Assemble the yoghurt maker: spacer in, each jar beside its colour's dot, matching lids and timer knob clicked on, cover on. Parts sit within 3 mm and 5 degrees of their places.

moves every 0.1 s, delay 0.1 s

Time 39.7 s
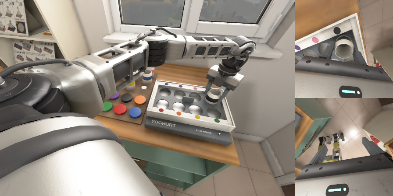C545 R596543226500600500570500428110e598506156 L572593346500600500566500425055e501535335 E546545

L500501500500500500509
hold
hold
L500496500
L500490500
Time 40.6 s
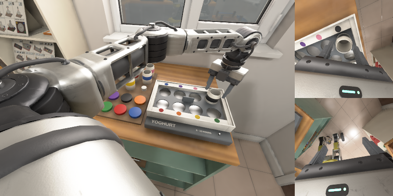C545 R596543226500600500570500428110e598506156 L572585346500600500566500425064e501531335 E546545

L482486513500495500500
L476495518500490500500
L469500523500486500504
L462502527501485500500
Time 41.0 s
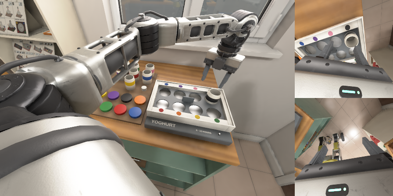C545 R596543226500600500570500428110e598506156 L563577353501600500575500433064e490527341 E546545

L459503530501485500500
L458503531500485500500
L458503531500484500500
L458502531500484500500
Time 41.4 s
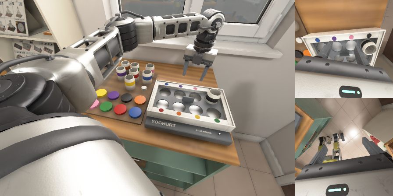C545 R596543226500600500570500428110e598506156 L545578366501600501588500453068e473528346 E546545

L458502531500485500500
L458502532501485500500
L458503532501484501500
L458503531500484501500
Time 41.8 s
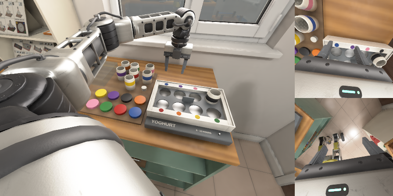C545 R596543226500600500570500428110e598506156 L526579380501600502597500475068e460529347 E546545

L458502531500484500500e477497498
L458502531501485500500
L458502531501485500500
L458503531501484500500
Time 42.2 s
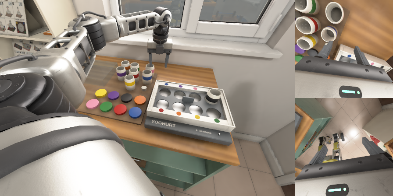C545 R596543226500600500570500428110e598506156 L508581394500600503600500499068e451529347 E546545

L458502531501484500500
L459502531501485501500
L461502529501486501500
L467502524501488500500
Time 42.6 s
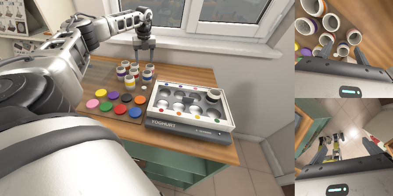C545 R596543226500600500570500428110e598506156 L489582407499600503597500523068e449529346 E546545

L474503519501490500500
L481506514500493501500
L489509509500496501500
L496512504
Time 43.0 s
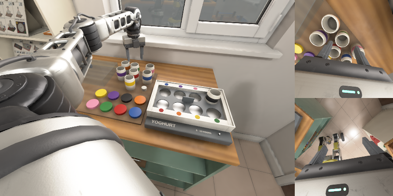C545 R596543226500600500570500428110e598506156 L479584415498600503593500536068e452530347 E546545

L499509501
L500504500
hold
hold
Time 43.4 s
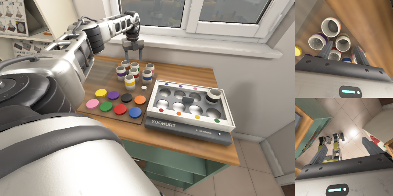C545 R596543226500600500570500428110e598506156 L478587415498600504593500536068e452531347 E546545

L500500500
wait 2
L500506498
L501513496
L500519496
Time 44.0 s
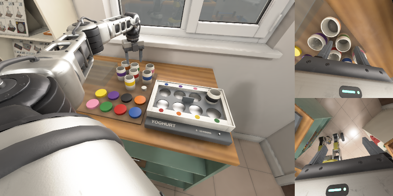C545 R596543226500600500570500428110e598506156 L478589415498600504593501536068e451532347 E546545

L500522498
L500519499
L501512500
L501505500
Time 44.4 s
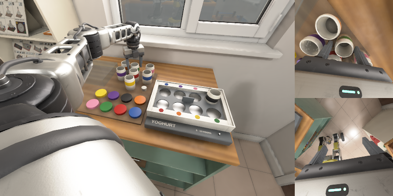C545 R596543226500600500570500428110e598506156 L478597414498600504593501536068e450535346 E546545

hold
hold
L500500500500500500475
hold
hold
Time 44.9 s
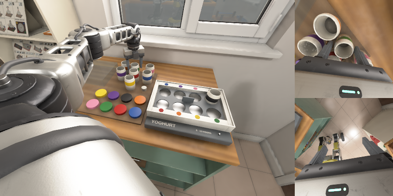C545 R596543226500600500570500428110e598506156 L478598414498600504593500536055e450536346 E546545

hold
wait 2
L500493500
L500484500
L500471500
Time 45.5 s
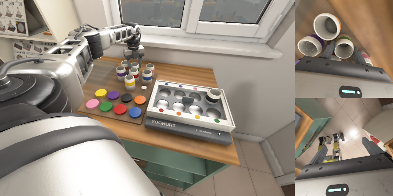C545 R596543226500600500570500428110e598506156 L478596414498600504593500536055e450534346 E546545

L500459500
L502453497
L506454493
L512465488500503500500
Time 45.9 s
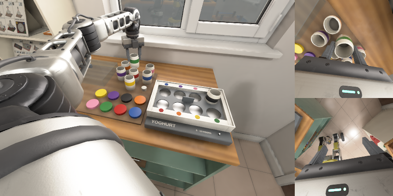C545 R596543226500600500570500428110e598506156 L479578413498600504593500536055e449527346 E546545

L519478482500506500500
L526489475500509500500
L532496469499512500500
L535499465499513500500e495498498
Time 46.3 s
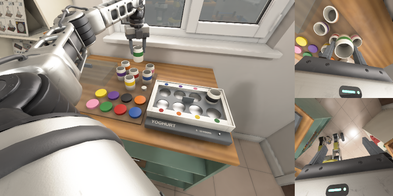C545 R596543226500600500570500428110e598506156 L487569406499600505596500528055e446526346 E546545

L538500463499513500500
L538500463499513499500
L538501463500513499500
L538500463500513500500
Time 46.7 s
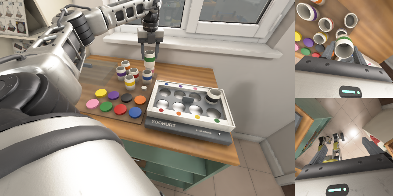C545 R596543226500600500570500428110e598506156 L503569390499600504600500508055e446525346 E546545

L538499463499512500500
L538500464499512500500
L537501464500513500500
L537500463500513500500
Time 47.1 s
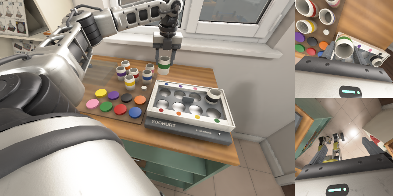C545 R596543226500600500570500428110e598506156 L520569374500600504599500489055e453525347 E546545

L538499463500512499500e526494500
L538499463500512499500e528494499
L537500463500513500500
L537500463499513500500
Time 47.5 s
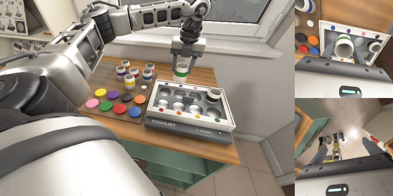C545 R596542226500600500570500428110e598505156 L536568357501600504595500470055e464523347 E546545

L538500464499513500500
L538500464500512500500
L537500464500512500500
L533500467500511499500
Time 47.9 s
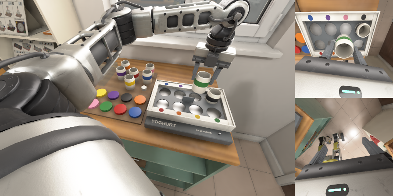C545 R596542226500600500570500428110e598505156 L555569339501600504587501450055e485523343 E546545

L529500471500510499500
L522503478500508500500
L515507485500505500500
L508510493
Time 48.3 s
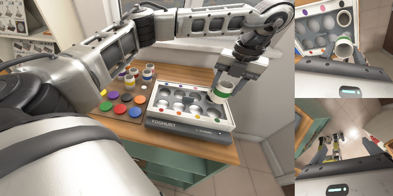C545 R596542226500600500570500428110e598505156 L566569328502600503580500439055e494523339 E546545

L502510498500501500500
L500506500
L500502500
hold
